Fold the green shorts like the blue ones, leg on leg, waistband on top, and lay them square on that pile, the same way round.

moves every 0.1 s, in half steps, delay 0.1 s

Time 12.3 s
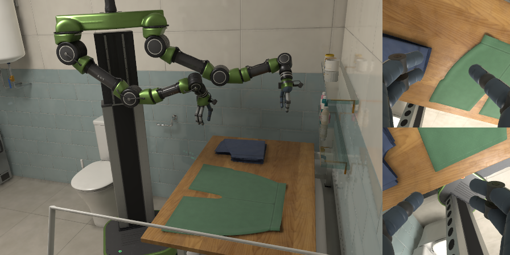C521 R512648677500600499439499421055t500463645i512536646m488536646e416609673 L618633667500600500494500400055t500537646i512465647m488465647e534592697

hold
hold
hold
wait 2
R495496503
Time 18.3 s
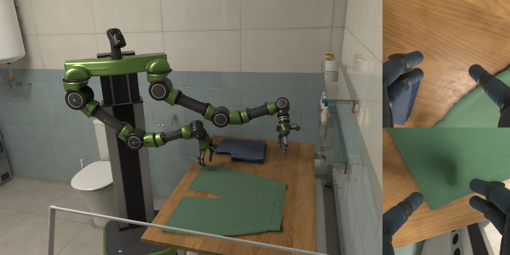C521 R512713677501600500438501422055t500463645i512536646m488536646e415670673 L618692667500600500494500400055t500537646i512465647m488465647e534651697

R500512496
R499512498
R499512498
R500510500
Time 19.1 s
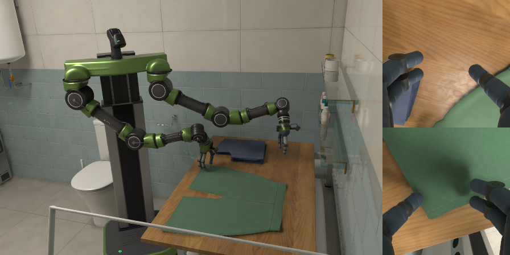C521 R512717676501600500438501422055t500463645i512536646m488536646e415670673 L618692667500600500494500400055t500537646i512465647m488465647e534651697

R497506502
R498506501
R498506501
R497506499
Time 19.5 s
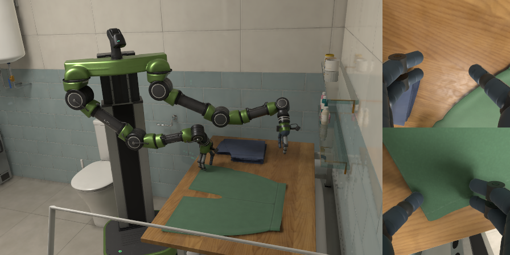C521 R512718676501600500438500422055t500463645i512536646m488536646e415670673 L618692667500600500494500400055t500537646i512465647m488465647e534651697

R497506499
R496506500
R497506502
R497506502
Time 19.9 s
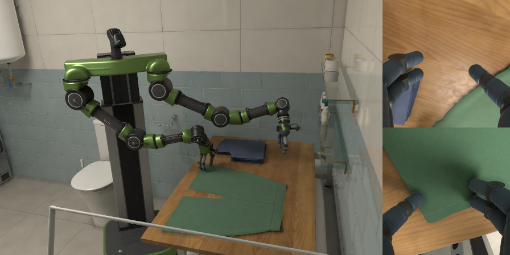C521 R512719676501600500438501422055t500463645i512536646m488536646e415670673 L618692667500600500494500400055t500537646i512465647m488465647e534651697

R497508502
R497510502i500500501m500500501
R498498501
hold
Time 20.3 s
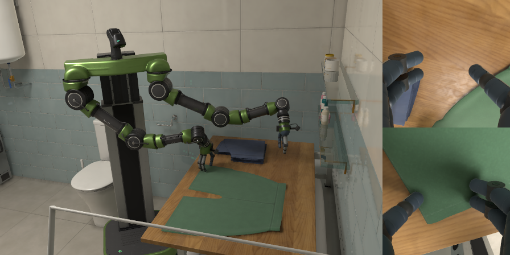C521 R512719676501600500438500422055t500463645i512536647m488536646e415670673 L618692667500600500494500400055t500537646i512465647m488465647e534651697

hold
hold
hold
hold
hold
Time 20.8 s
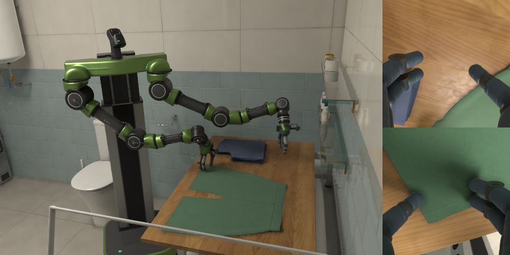C521 R512719676501600500438500422055t500463645i512536647m488536647e415670673 L618692667500600500494500400055t500537646i512465647m488465647e534651697

R497502502
R497504502
hold
hold
R497506502
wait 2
R496504500t500505500i500495500m500495500
R495504499
R493504497t500505500i500495500m500495500
R492506495t500505500i500495500m500495500
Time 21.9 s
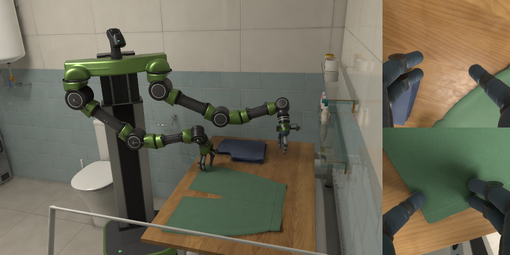C521 R512719676500600500438500422049t500467646i512534647m488533647e415670673 L618692667500600500494500400055t500537646i512465647m488465647e534651697

R492506495t500505500i500495500m500495500
R492504495t500505500i500495500m500495500
R492504495t500505500i500495500m500495500
R492506495t500505500i500495500m500495500
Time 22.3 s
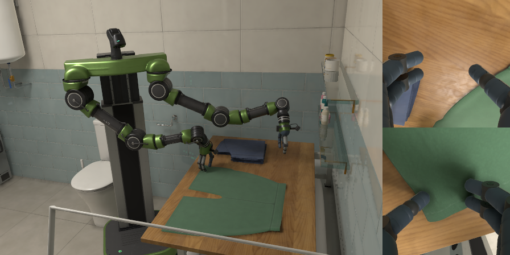C521 R511719675500600500438500422039t500473646i512529647m488529646e414671672 L618692667500600500494500400055t500537646i512465647m488465647e534651697

R490506495t500505500i500495500m500495500
R490506495t500505500i500495500m500495500
R491506496t500505500i500495500m500495500
R491506496t500505500i500495500m500496500
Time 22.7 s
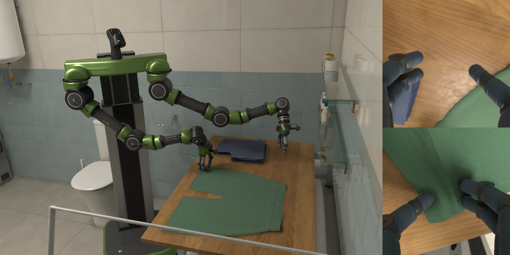C521 R511720674501600500438500422029t500477646i512524647m488524646e414672672 L618692667500600500494500400055t500537646i512465647m488465647e534651697

R491506496t500506500i500495500m500496500
R491506496t500506500i500495500m500496500
R490506495t500506500i500495500m500496501
R490506495t500506500i500495500m500496501
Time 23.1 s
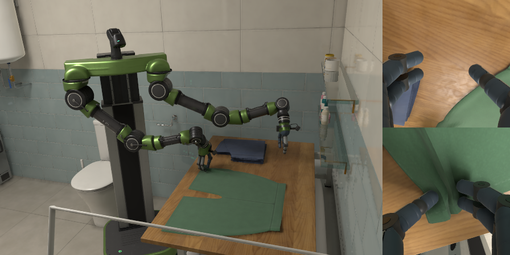C521 R510719673501600500438501422019t500483646i512520647m488520646e413672671 L618692667500600500494500400055t500537646i512465647m488465647e534651697

R490506495t500506499i500495500m500496500
R491506494t500506499i500495500m500495500
R492506495t500506500i500495500m500495500
Ri500495500
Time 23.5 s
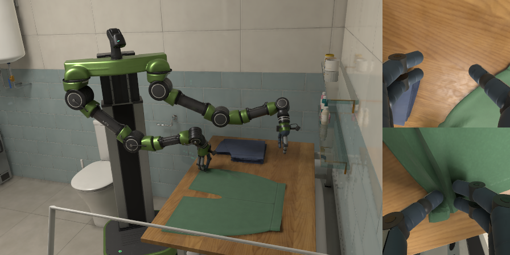C521 R509720672501600500438501422008t500489645i512515647m488514646e412673671 L618692667500600500494500400055t500537646i512465647m488465647e534651697

Rt500505500i500495500m500496500
Rt500501499i500495500m500495500
Rt500500499i500494500
Ri500494499m500495500
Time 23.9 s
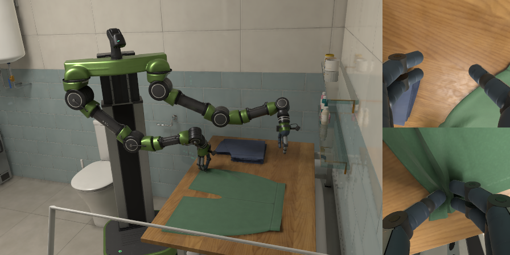C521 R509719672501600500438501422003t500489646i512510647m488510647e412673671 L618692667500600500494500400055t500537646i512465647m488465647e534651697

Ri500493500m500495500
Ri500499500m500494500
Ri500499499
hold
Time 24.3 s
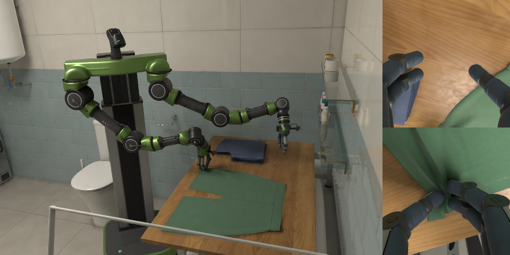C521 R509719671501600500438501422003t500488646i512509647m488507647e412673671 L618692667500600500494500400055t500537646i512465647m488465647e534651697

Rt500510496i500490497m500493497
Rt500520490i500482493m500485493
Rt500528483i500476488m500478488
hold
hold
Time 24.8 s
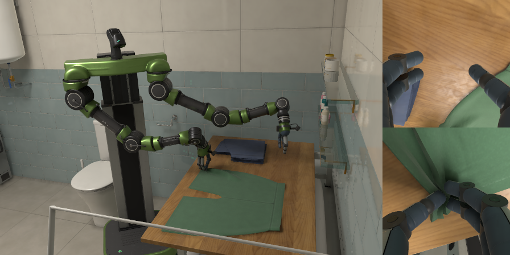C521 R509720671501600500438501422000t500491644i512506646m488506646e412673671 L618692667500600500494500400055t500537646i512465647m488465647e534651697

hold
R496500500 L493498493
R495494496 L491500485500498500500
R493488493503500501500 L489500474500496500500
R494480490 L487502468
R494476487504500500500 L484502463500494500500
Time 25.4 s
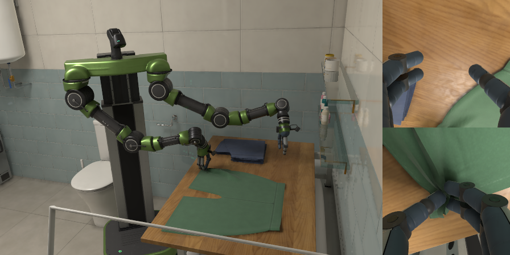C521 R508718670500600501438501422000t500491644i512506646m488506646e412673670 L617693663500600500496500400055t500537646i512465647m488465647e533653695

R496472486 L483502461500494500500
R495472484503500498500 L481504458500494500500
R496470482503500498500 L482506455500494500500
R496470479506500499500 L481508450499492498500
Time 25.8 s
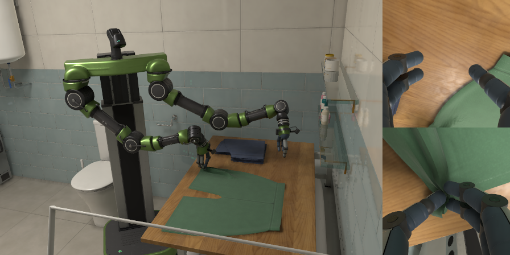C521 R508714667501600503438503422000t500491644i512506646m488505646e412673668 L614694656500600500499500400055t500537646i512465647m488465647e531655692

R495470477506500499500 L480508449499492498500
R494470475506500499500 L479510447500492500500
R493470474506498499500 L479512447500492500500
R496472470506500499500 L478512445500492500500
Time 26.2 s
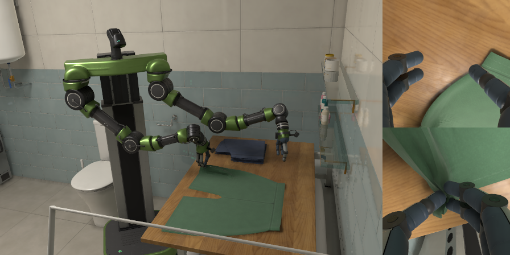C521 R508709663502600507438507422000t500491644i512506646m488505646e413672666 L611696647500600500504500400055t500537646i512465647m488465647e529658688

R496474470506500499500 L477514444500492500500
R496476470506500499500 L480514444499492498500
R495476468506500499500 L480516444500492500500
R495476465508500498500 L481516446500492500500
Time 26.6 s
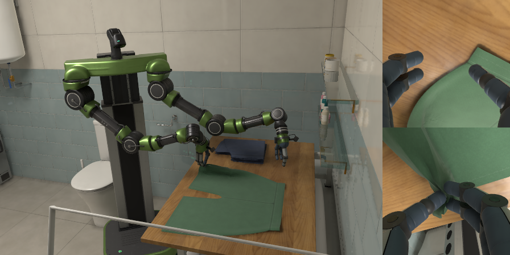C521 R507706659503599510438509422000t500491644i512506646m488505646e413670662 L609698639500600500508500400055t500537646i512465647m488465647e526659683

R495476465 L478518445500492500500
R495478465507500496500 L480520449499492498500
R496480467 L480520449499492498500
R495482465506500499500 L482520452497492499500
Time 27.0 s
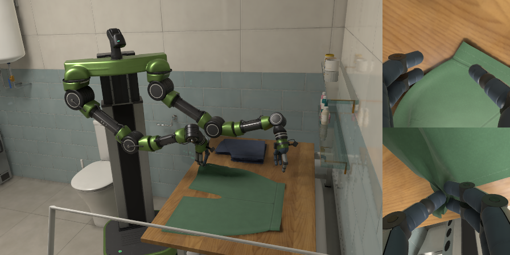C521 R507703653504599514439513422000t500491644i512506646m488505646e413669659 L606702631500600501512500401055t500537646i512465647m488465647e524661679

R495482465506500499500 L482520455498492501500
R496484467506500499500 L484520458500492500500
R496486467505500497500 L485520460500492500500
R497488472505500497500 L484518463
